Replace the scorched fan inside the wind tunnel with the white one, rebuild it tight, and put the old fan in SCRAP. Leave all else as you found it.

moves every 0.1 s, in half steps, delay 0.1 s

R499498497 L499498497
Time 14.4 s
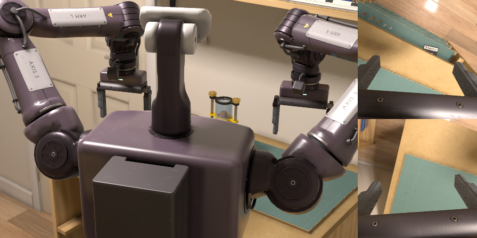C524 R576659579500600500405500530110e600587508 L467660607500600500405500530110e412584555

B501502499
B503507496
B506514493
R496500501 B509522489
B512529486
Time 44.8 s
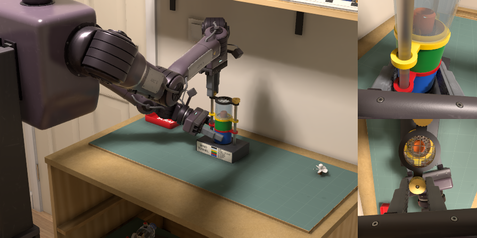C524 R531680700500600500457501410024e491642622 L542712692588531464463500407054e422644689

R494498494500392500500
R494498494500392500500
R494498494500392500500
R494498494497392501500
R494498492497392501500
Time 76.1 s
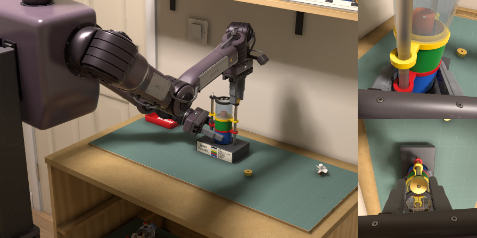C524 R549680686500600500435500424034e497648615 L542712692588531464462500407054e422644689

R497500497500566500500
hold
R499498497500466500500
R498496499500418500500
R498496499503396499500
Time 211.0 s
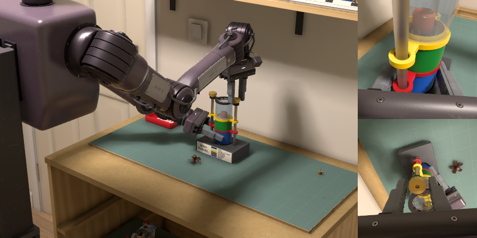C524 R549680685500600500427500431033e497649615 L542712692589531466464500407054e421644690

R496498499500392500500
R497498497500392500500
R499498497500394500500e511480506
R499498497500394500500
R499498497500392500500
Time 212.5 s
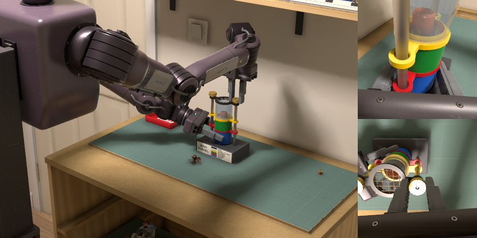C524 R549680685499600500576501435024e499641619 L542712692589531466464500407054e421644690

R497496497499608497500
R497496497499608497500
R497496497500608500500
R496496499500608500500
R496496499498608499500
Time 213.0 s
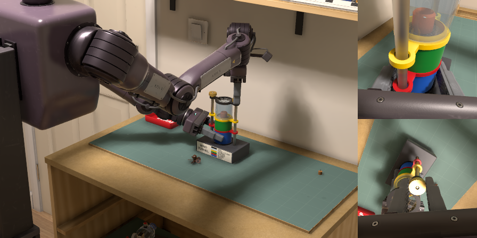C524 R549680685500600500470500405024e497648615 L542712692589531466464500407054e421644690

R496496499498608499500
R496496499500608500500
R496496499500606500500
R498496499500600500510
R498496499500568500509
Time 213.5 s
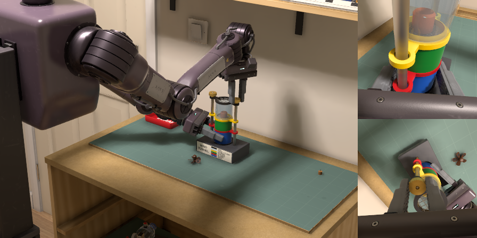C524 R549680685500600500405500468024e497649613 L542712692589531466464500407054e421644690

R498496499500522500500
R497496501500464500500
R498498499500416500500
R497500497500396500500
R497498497500392500500
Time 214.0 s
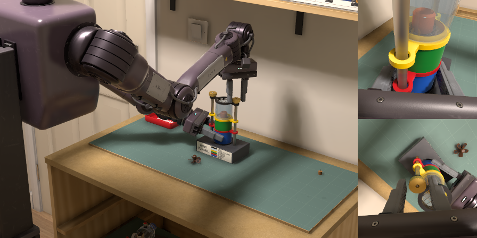C524 R549680685500600500410500457033e497649614 L542712692589531466464500407054e421644690

R499498497500392500500
R499498497500394500500
R496500499500394500500
R496500499500392500500
R499498497500392500500e512480508
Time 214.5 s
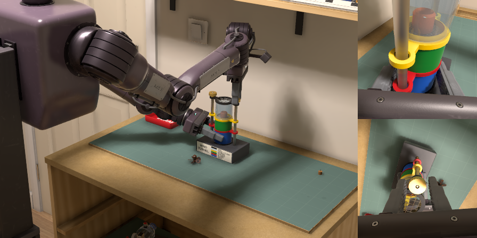C524 R549680685500600500492500400033e497646617 L542712692589531466464500407054e421644690

R499498497500392500500
R499498497500392500500
R497496497499394502500
R497498497499394502500
R497498497502398501482
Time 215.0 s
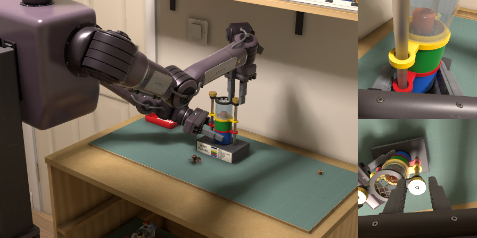C524 R549680685500600499576500435033e499641619 L542712692589531466464500407054e421644690

R497498497502432501500
R497496497500472500500
R497496497500492500500
R498496495
hold
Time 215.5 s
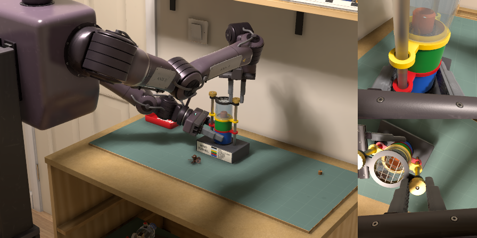C524 R549680685500600500598500483023e502637620 L542712692589531466464500407054e421644690

hold
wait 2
R498496495500542500500
R498496495500584500500
R498496495500600500500
R497496497500602500500
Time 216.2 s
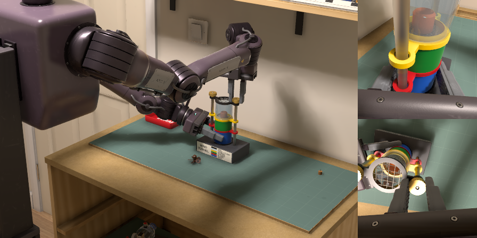C524 R549680685500600500588500452023e500639619 L542712692589531466464500407054e421644690

R497496497500604500500
R497496497500604500500
R497496497498602499500
R497496497498602499500
R496496499500602500500
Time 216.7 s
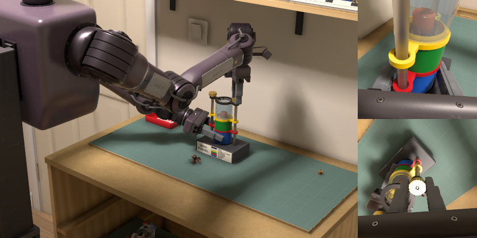C524 R549680685500600500508500400023e497646617 L542712692589531466464500407054e421644690

R496496499500602500500
R496496499498602499500
R496496499498602499500
R496496499500602500500
R496496499500596500510
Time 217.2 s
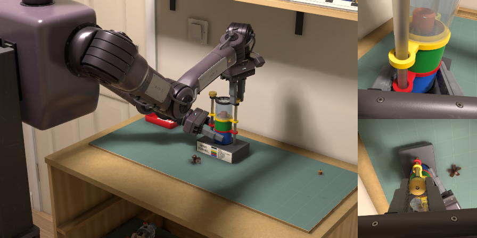C524 R549680685500600500421500439023e497649614 L542712692589531466464500407054e421644690

R498496499500564500500
R498496499500522500500
R497496501500466500500
R496500499500420500500
R497498497500402500500
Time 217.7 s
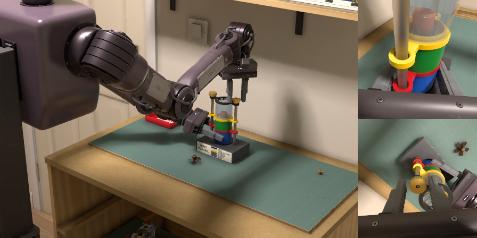C524 R549680685500600500404500472033e497649614 L542712692589531466464500407054e421644690

R499498497500398500500
R499498497500396500500
R497500497500396500500
R496500499500398500500
R498498499500398500500e510482508
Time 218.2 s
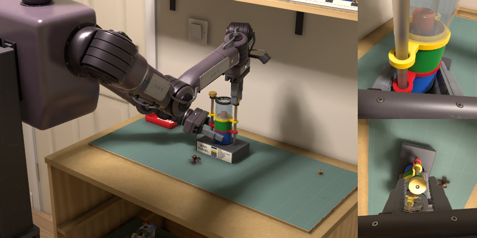C524 R549680685500600500470500405033e497647616 L542712692589531466464500407054e421644690

R499498497500398500500
R497498497500398500500
R497498497499398502500
R497498497499398502500
R499498497502398501500
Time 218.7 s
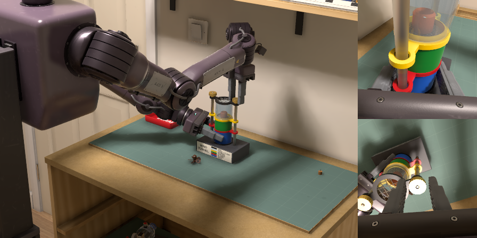C524 R549680685500600499563499423033e499643618 L542712692589531466464500407054e421644690

R497498497502404501482
R497496497500436500500
R497496497500480500500
R497498497500534500500
R498498495500578500500
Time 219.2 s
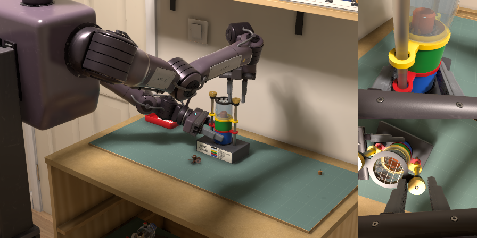C524 R549680686500600500598500479024e502637620 L542712692589531466464500407054e421644690

R498498495500598500500
R497498497500604500500
R497498497501604498500
R497498497499602497500
R497498497498602499500
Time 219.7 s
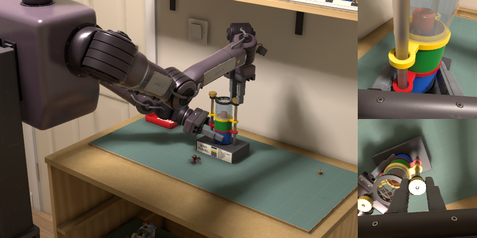C524 R549680685500600500546500411024e498644618 L542712692589531466464500407054e421644690

R497498497500604500500
R496498499500604500500
R496498499500602500500
R496498499500602500500
R496498499498602499500
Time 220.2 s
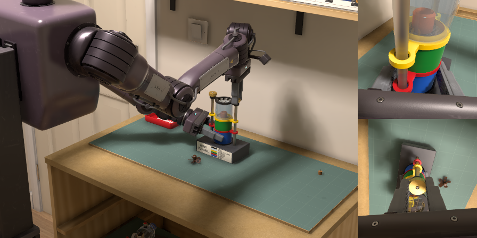C524 R549680685500600500450500413024e497648615 L542712692589531466464500407054e421644690

R496498499498602499500
R496498499500596500510
R497498501500564500500
R497498501500528500500
hold
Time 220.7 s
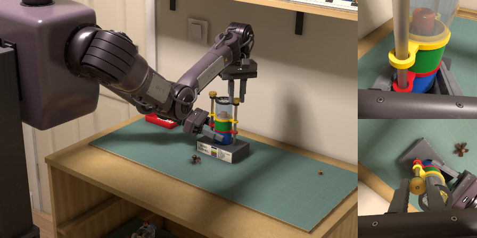C524 R549680685500600500402500482024e498649613 L542712692589531466464500407054e421644690

hold
R497498497500500500500
hold
hold
R499498497
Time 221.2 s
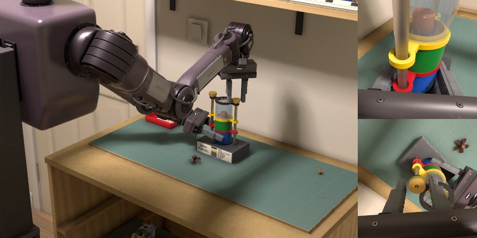C524 R549680685500600500401500486034e498649614 L542712692589531466464500407054e421644690

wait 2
R499498497500458500500
R499498497500414500500
R499498497502400501500
R499498497502398501500
R497498497500398500500
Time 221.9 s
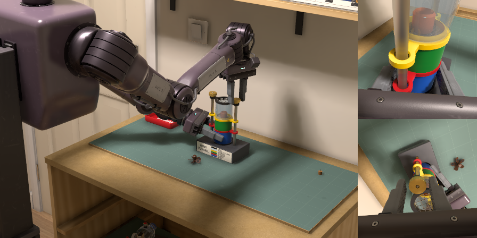C524 R549680685500600500428500431034e497648615 L542712692589531466464500407054e421644690

R496498499500398500500
R498498499500398500500
R499498497500398500500
R499498497500398500500e511482506
R497498497500398500500
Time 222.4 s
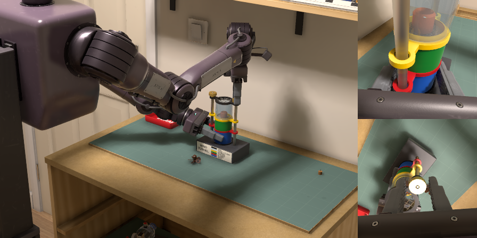C524 R549680685500600500518500402034e498645617 L542712692589531466464500407054e421644690

R497498497500396500500
R496498499502396501500
R496498499502398501500
R497498497500404500481
R499496497500438500500
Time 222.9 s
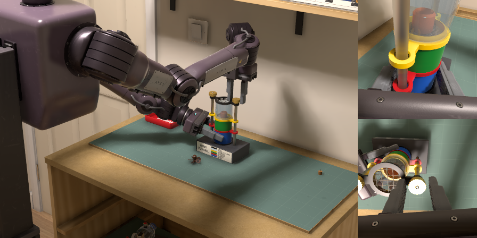C524 R549680685500600500589500454034e500640619 L542712692589531466464500407054e421644690

hold
R498498495500534500500
R496498494500578500500
R498498495500598500500
R498498495500604500500
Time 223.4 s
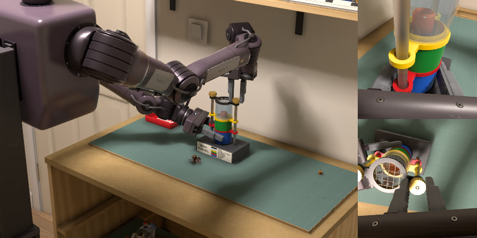C524 R549680686500600500588500453024e500640619 L542712692589531466464500407054e421644690

R496498494500606500500
R496498494498606499500
R495498496498606499500
R495498496500606500500
R495498496500604500500
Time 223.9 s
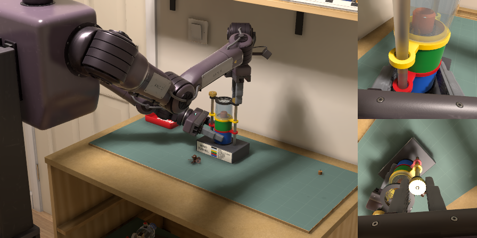C524 R549680685500600500509500400024e497646616 L542712692589531466464500407054e421644690

R494498498500604500500
R496498499500606500500
R496498499500606500500
R496498501500604500500
R496498501500598500510
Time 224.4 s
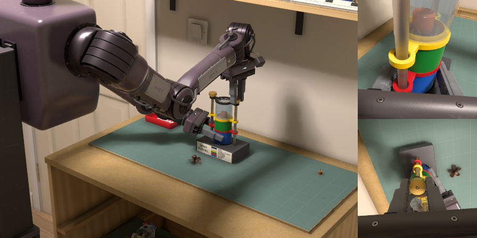C524 R549680685500600500421500439024e497649614 L542712692589531466464500407054e421644690

R497498501500564500500
hold
R497498501500468500500
R498498499499422502500
R497498497500402500500
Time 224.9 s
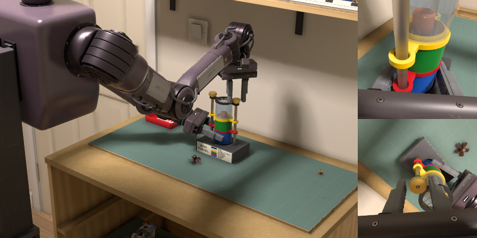C524 R549680685500600500404500472034e497649614 L542712692589531466465500407054e421644690

R497498497500398500500
R499500497500398500500
R498498499502398501500
R496498499500398500500
R497498497500398500500
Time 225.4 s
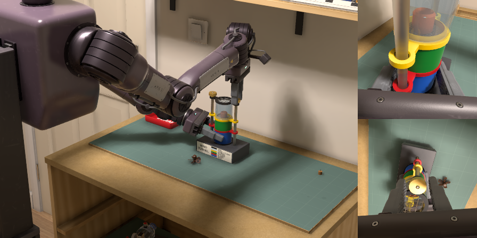C524 R549680685500600500470500405034e497647616 L542712692589531466464500407054e421644690

R499498497500398500500
R499498497500398500500
R499498497500398500500e515478505
R497498497500398500500
R497498497500398500500
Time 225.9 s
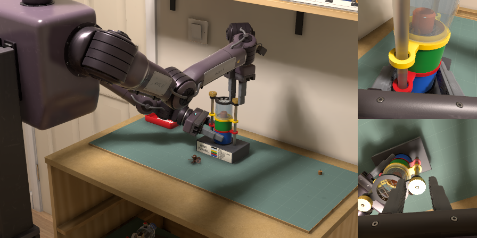C524 R549680685500600500563500423034e499643618 L542712692589531466464500407054e421644690

R497498497502404501481
R497498497501436503500
R497496497500472500500
R497496497500492500500
hold
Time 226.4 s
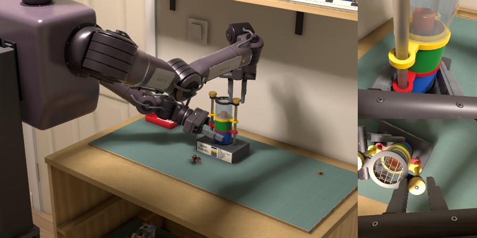C524 R549680686500600500598500482024e501638619 L542712692589531466464500407054e421644690

hold
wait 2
R498498495500542500500
R498498495500586500500
R498498495500600500500
R498498495498602499500
